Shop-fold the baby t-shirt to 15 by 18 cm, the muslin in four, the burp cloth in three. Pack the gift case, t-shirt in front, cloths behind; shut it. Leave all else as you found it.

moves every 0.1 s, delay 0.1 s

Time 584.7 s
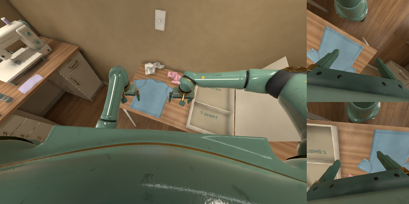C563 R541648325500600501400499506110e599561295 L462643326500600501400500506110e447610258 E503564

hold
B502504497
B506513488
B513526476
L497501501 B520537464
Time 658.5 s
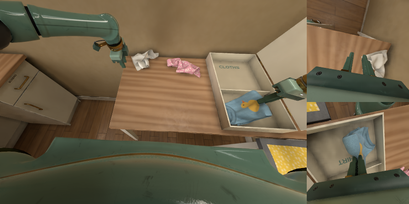C563 R623607302473596502404473506004e638536231 L459608364501598518506482598026e408529308 E503564

R516517498501501503500
R514516499501501502500
R509510499
hold
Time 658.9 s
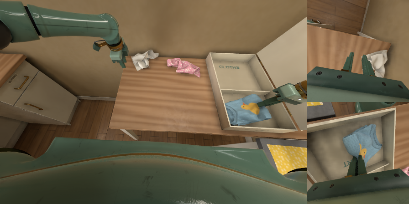C563 R629613302469595502405469506004e638537232 L459608364501598518506482598026e408529308 E503564

R500500500500500500500
R500499500
hold
hold
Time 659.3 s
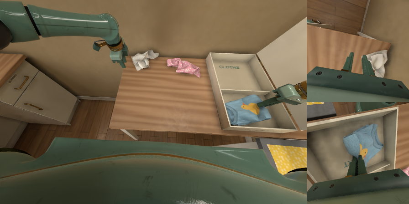C563 R629613302470595502405469506004e638537232 L459608364501598518506482598026e408529308 E503564

R502503499500499500500
R505507498
R506509497500498500500
R507508497501498500500
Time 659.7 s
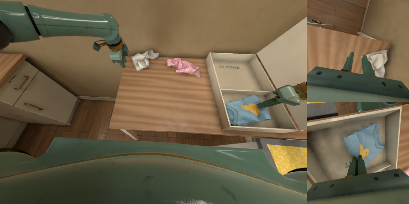C563 R631615301470595502405469505004e638537233 L459608364501598518506482598026e408529308 E503564

R507508497
R507509498501499499500
R506509498501498499500
R506508498
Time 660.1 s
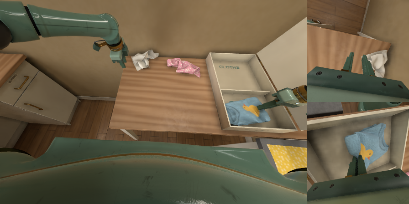C563 R634620300470595502405470501004e638538234 L459608364501598518506482598026e408529308 E503564

R506509498500499499500
R506510498500498499500
R506510498501498499500
R506509498501499499500
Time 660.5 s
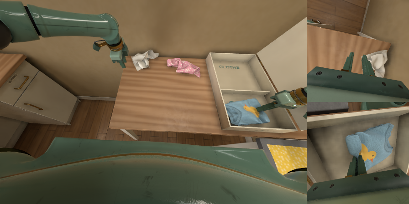C563 R636624300471596502404471499004e638539235 L459608364501598518506482598026e408529308 E503564

R505509497500499499500
R505509498500498499500
R503506499
hold
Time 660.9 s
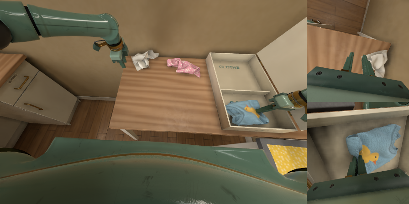C563 R638627299472596502404472497004e638540236 L459608364501598518506482598026e408529308 E503564

hold
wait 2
R502500499500500497514
R504499499500500495515
R505498500500500494500
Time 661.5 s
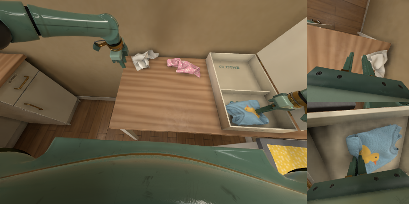C563 R639627299475597502403475497019e638539236 L459608364501598517506482598026e408529308 E503564

R504497500500500494509
R504497500500500493500
R504497500500500492500
R505499499499500489500
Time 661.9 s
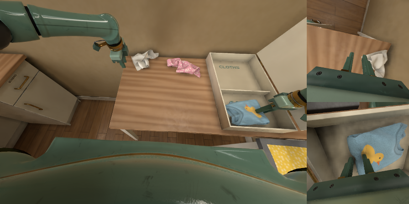C563 R641626299484599502401484497028e638539234 L459608364501598518506482598026e408529308 E503564

R505501498498500486500
R505501499499500484500
R505501500499500484500
R507501499500500488500
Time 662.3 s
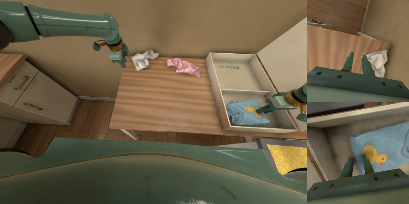C563 R642626299501600500400501498028e638538234 L459608364501598518506482598026e408529308 E503564

R510501499500500493500
R512501499500500496500
R513501499499500497500
R512501499499499497500
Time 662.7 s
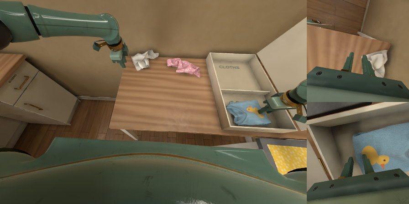C563 R647627299514599500401514498028e638539235 L459608364501598518506482598026e408529308 E503564

R511500499500499497500
R505492499
R500483499500500501500
R496477500500501502500
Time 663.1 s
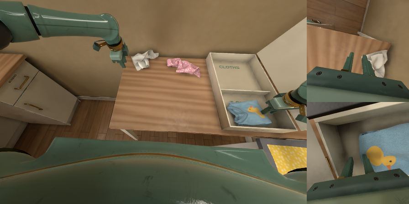C563 R650625298517599499401517497028e638538233 L459608364501598517506482598026e408529308 E503564

R493478500500500503500
R483478500500498504500
R473479500500497506500
R467479500500496507500
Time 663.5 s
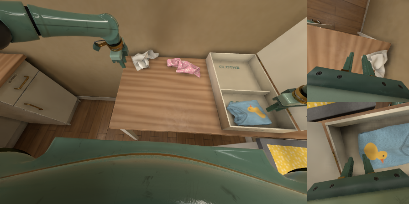C563 R645616298512599500401512495028e638536230 L459608364501598518506482598026e408529308 E503564

R466480499500496507500
R465480500500496507500
R467482500500497506500
R479488500500498504500
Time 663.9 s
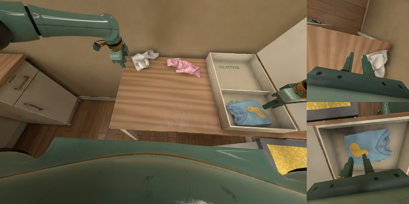C563 R631608298502600501401503490028e638535228 L459608364501598518506482598026e408529308 E503564

hold
hold
hold
R497502499499493501505
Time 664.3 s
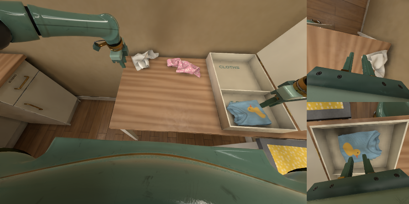C563 R628606298500600501401500489028e638535228 L459608364501598518506482598026e408529308 E503564

R495504499500485500509
R495505499500481500500
R495504499500481500505
R496504499500481500500
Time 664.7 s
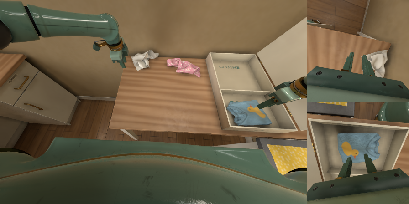C563 R626607298500600500405500469042e638535229 L459608364501598518506482598026e408529308 E503564

R495504499500482500504
R495505499500482500500
R495505499500481500505
R495504499500481500500
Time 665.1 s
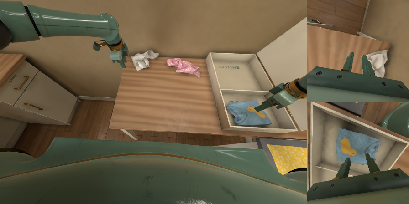C563 R624610298500600500417500445051e638535230 L459608364501598518506482598026e408529308 E503564

R495504499500481500504
R495504499500482501500
R495505499500482501505
R496504499501482500500
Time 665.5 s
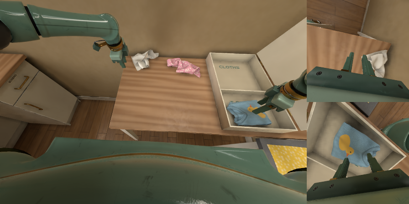C563 R622611298499600500434500424060e638536230 L459608364501598518506482598026e408529308 E503564

R496504499501481500505
R495504499500481500500
R495504499500482500504
R495505499500482500500
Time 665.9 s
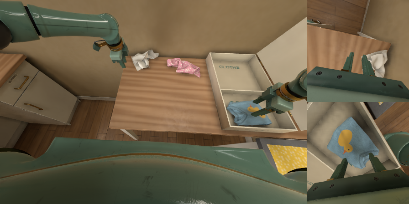C563 R620614298500600500457500410069e638536231 L459608364501598518506482598026e408529308 E503564

R495505498500482500505
R495504498500481500500
R496504499500481500504
R495504500500481500500
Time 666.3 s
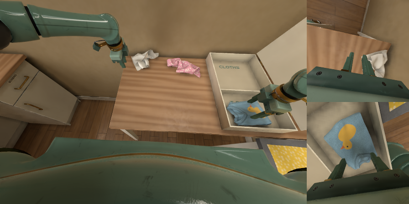C563 R618616297500600500483500401078e638537232 L459608364501598518506482598026e408529308 E503564

R496504499500483500500
R497502499501490500500
R499501499501496500500
hold
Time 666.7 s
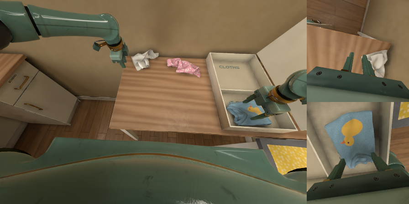C563 R617617297500600501503501400078e638537232 L459608364501598518506482598026e408529308 E503564

hold
R500505500
R500510500
R500513499
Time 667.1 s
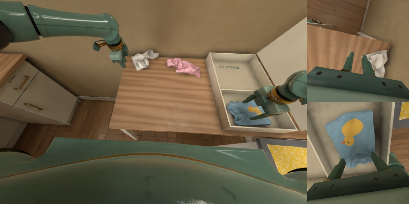C563 R617619297500600501503501400078e638538233 L459608364501598518506482598026e408529308 E503564

R500514499
R500514499
R499513500
R500510500
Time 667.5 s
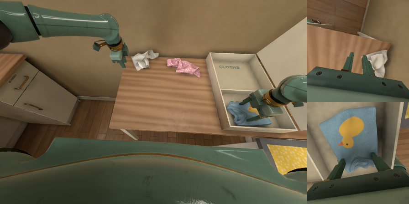C563 R617625297500600501503501400078e638539235 L459608364501598518506482598026e408529308 E503564

R500507500
R500506499500500500500
R500506499
R500506499
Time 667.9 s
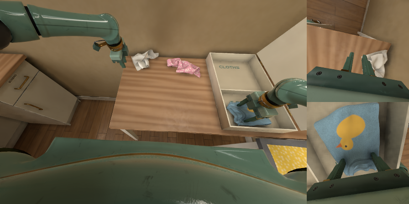C563 R617628297500600501503501400078e638540236 L459608364501598518506482598026e408529308 E503564

R500506499
hold
R500504499
hold
